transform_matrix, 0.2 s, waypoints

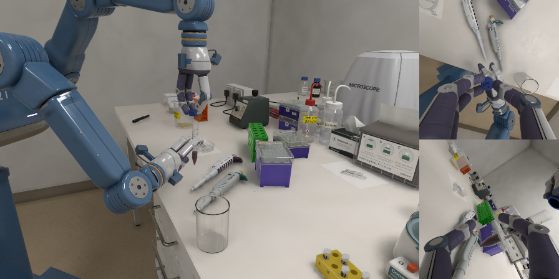R 622 128 1030, 9 100 0, 47 -4 88, 48, tips 0 -32 146, 12 24 146, -12 42 147. L 641 123 1149, -2 0 -100, 88 -47 -2, 12, tips 0 14 145, 12 -15 146, -12 -15 146. Camera 919 -488 1311, -34 88 -34, 93 36 1
right matrix: -0.880 0.466 0.088 0.622 0.076 -0.043 0.996 0.128 0.468 0.884 0.003 1.030; gripper: 0.048; thumb: 0.000 -0.032 0.146; index: 0.012 0.024 0.146; middle: -0.012 0.042 0.147
left matrix: 0.475 0.880 -0.018 0.641 0.880 -0.475 0.004 0.123 -0.005 -0.018 -1.000 1.149; gripper: 0.012; thumb: 0.000 0.014 0.145; index: 0.012 -0.015 0.146; middle: -0.012 -0.015 0.146

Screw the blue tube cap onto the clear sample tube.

right matrix: -0.881 0.465 0.087 0.622 0.076 -0.043 0.996 0.128 0.467 0.884 0.003 1.031; gripper: 0.047; thumb: 0.000 -0.033 0.146; index: 0.012 0.066 0.143; middle: -0.012 -0.003 0.133
left matrix: 0.474 0.881 -0.015 0.643 0.881 -0.474 -0.003 0.119 -0.009 -0.011 -1.000 1.149; gripper: 0.000; thumb: 0.000 0.001 0.139; index: 0.012 -0.005 0.143; middle: -0.012 -0.004 0.142
